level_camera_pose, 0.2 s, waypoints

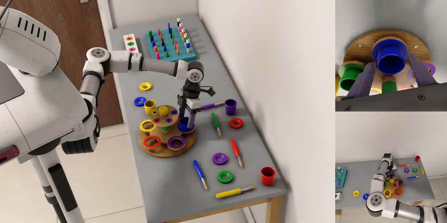R -47 1260 1338, -23 97 -12, 45 -1 -89, 61. Base. Camera 1334, -6 67 74, 100 10 0
R488815585477597488545499411061 B500500500

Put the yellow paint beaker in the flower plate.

R487809587479597487550499413061
